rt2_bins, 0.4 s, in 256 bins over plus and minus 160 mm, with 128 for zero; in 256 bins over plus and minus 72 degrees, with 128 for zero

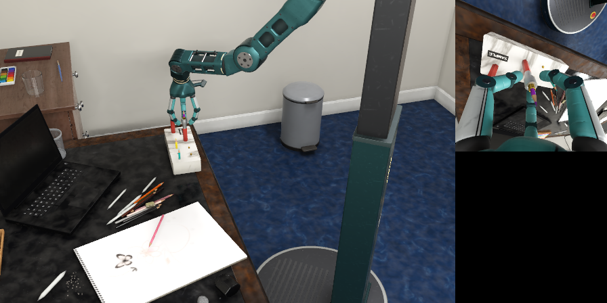R 560 -45 138, -10 18 -98, -46 86 21, 35, tips 0 -26 152, 22 13 153, -22 13 152. Base. Camera -239 1485 1145, 32 -77 -56, -93 -37 -1

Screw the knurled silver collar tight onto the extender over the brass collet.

0 129 128 128 128 128 159 232 128 135 127 121 125 126 134 124 126 128 128 128
